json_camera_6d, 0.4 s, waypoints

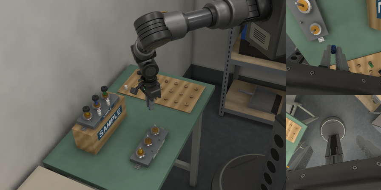R 589 -497 1555, 5 77 64, 93 -28 26, 110. L 32 46 1514, 6 76 64, -49 -54 68, 13. Base. Camera 1125, -5 -77 -64
{"right": {"position": [0.589, -0.497, 1.555], "rotation": [-0.373, -0.580, 0.724, 0.926, -0.277, 0.256], "gripper": 0.110}, "left": {"position": [0.032, 0.046, 1.514], "rotation": [-0.868, 0.355, -0.347, -0.494, -0.538, 0.683], "gripper": 0.013}, "base": [0.000, 0.000, 0.000]}

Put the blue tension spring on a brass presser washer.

{"right": {"position": [0.589, -0.497, 1.555], "rotation": [-0.374, -0.580, 0.724, 0.926, -0.278, 0.256], "gripper": 0.110}, "left": {"position": [0.021, 0.120, 1.438], "rotation": [-0.873, 0.348, -0.342, -0.485, -0.543, 0.686], "gripper": 0.010}, "base": [0.000, 0.000, 0.000]}
